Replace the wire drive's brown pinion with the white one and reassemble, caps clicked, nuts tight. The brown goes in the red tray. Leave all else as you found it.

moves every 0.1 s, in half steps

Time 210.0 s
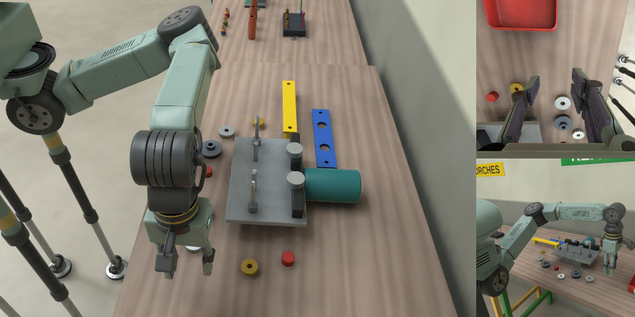C545 R478648336501600499401501512049e476595427

R482510605
R481512605
R481514605501498503500
R482516605
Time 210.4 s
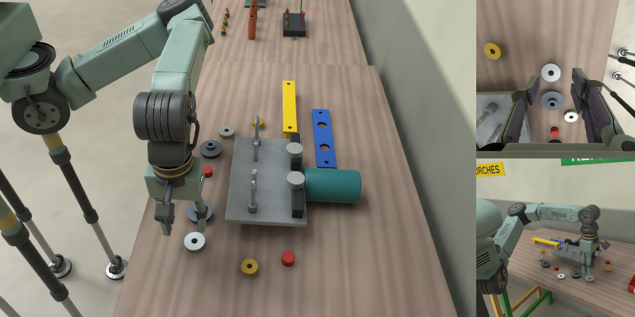C545 R474650359501600499401501511049e472596450

R484518602502498501500
R484520597502496501500
R485522589
R488522577
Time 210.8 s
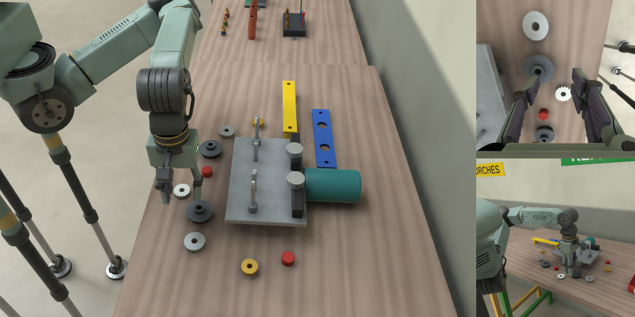C545 R471654380501600499400501509049e463600470

R490522561
R492522544502498501500
R495520528
R498516516
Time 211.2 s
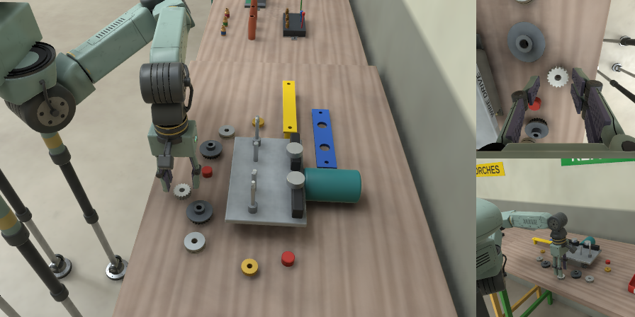C545 R469659390501600500400501508049e457604480

R499510508
hold
hold
hold
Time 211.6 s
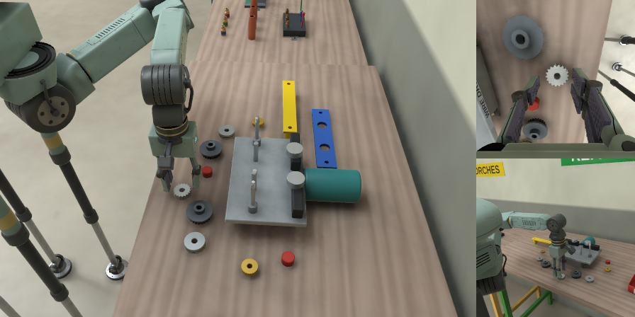C545 R469660391500600500400500508049e456604481

R497508497
R495518496
R497524497
R500524500
